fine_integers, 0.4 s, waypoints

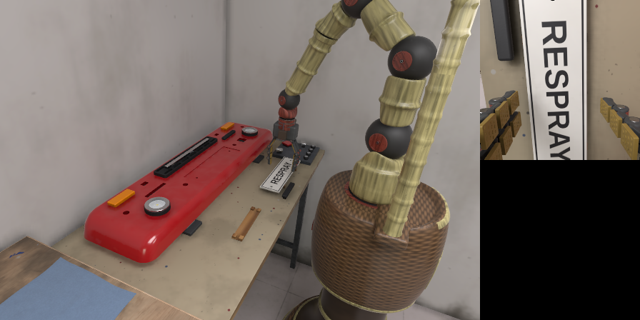R 396 -174 862, 0 0 -100, 100 1 0, 94. Base. Camera 69 958 1471, 37 -81 -46, -90 -43 3
39606,-17421,86235,-22151,-22268,-55,9408,0,0,0

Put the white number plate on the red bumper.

39177,-17697,85072,-22168,-22290,64,9408,3,-1,0
